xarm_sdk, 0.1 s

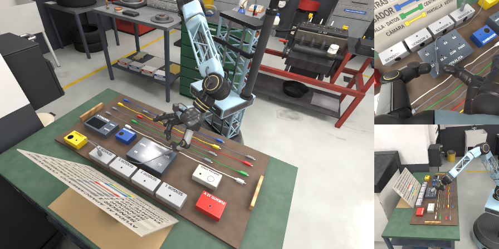R 667 427 107, 68 -6 -73, -17 -98 -7, 23, tips 0 -24 158, 30 124 157, 0 22 160, -30 125 157. Base. Camera 933 887 704, -44 -58 -68, -82 56 5
arm.set_servo_cartesian([667.3, 426.9, 107.5, -174.3, -42.7, -13.4])
arm.set_gripper_position(127)
arm.move_thumb(0.0, -24.1, 157.8)
arm.move_index(30.3, 124.5, 156.6)
arm.move_middle(0.0, 22.0, 159.8)
arm.move_ring(-30.3, 124.9, 156.7)
base.move(0.0, 0.0, 0.0)

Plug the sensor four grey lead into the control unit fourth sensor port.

arm.set_servo_cartesian([665.6, 426.3, 98.9, -181.6, -46.8, -3.4])
arm.set_gripper_position(128)
arm.move_thumb(0.0, -24.6, 158.0)
arm.move_index(30.3, 124.1, 156.8)
arm.move_middle(0.0, 22.0, 159.7)
arm.move_ring(-30.3, 124.9, 156.9)
base.move(-0.1, 0.0, 0.0)
